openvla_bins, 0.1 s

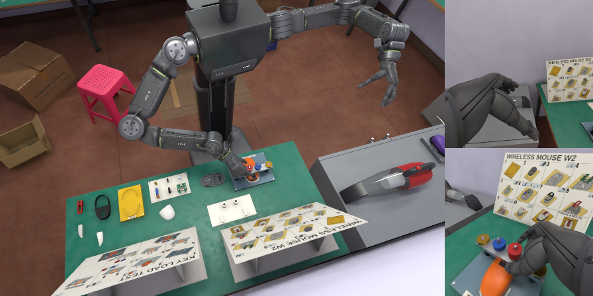R 107 83 1030, 52 17 83, 40 81 -42, 29, tips 13 11 104, 13 68 105, 5 37 62, -8 34 55, -18 32 49. L 520 -185 869, -49 68 54, -54 -72 43, 81, tips 13 10 103, 18 -89 104, 3 -90 105, -11 -90 102, -24 -88 86. Base. Camera 1028, 0 -50 -87

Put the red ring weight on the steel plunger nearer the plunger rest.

128 128 129 128 128 128 93 128 128 128 128 128 128 128 128 128 128 128 128 128 128 128 128 128 128 128 128 128 255 128 128 128 128 128 128 128 128 128 128 128 128 128 128 128 128 128 128
